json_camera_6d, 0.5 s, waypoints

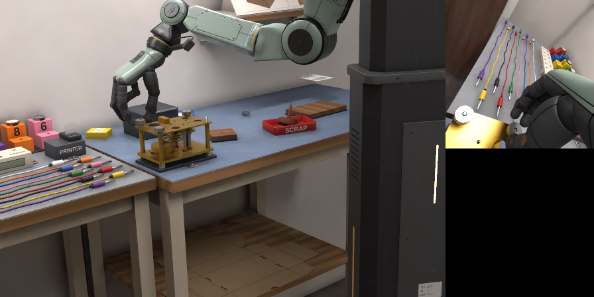R -203 -76 1650, 4 96 29, -92 15 -36, 23, tips 19 33 149, 31 76 150, 8 74 149, -13 51 67. Base. Camera 510, -4 -96 -29
{"arm": {"position": [-0.203, -0.076, 1.650], "rotation": [0.383, 0.251, -0.889, -0.923, 0.148, -0.356], "gripper": 0.023, "thumb": [0.019, 0.033, 0.149], "index": [0.031, 0.076, 0.150], "middle": [0.008, 0.074, 0.149], "ring": [-0.013, 0.051, 0.067]}, "base": [0.000, 0.000, 0.000]}

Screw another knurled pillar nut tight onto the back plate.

{"arm": {"position": [-0.206, -0.075, 1.648], "rotation": [0.383, 0.251, -0.889, -0.923, 0.147, -0.356], "gripper": 0.033, "thumb": [0.020, 0.029, 0.148], "index": [0.031, 0.082, 0.150], "middle": [0.008, 0.081, 0.149], "ring": [-0.013, 0.049, 0.079]}, "base": [0.000, 0.000, 0.000]}
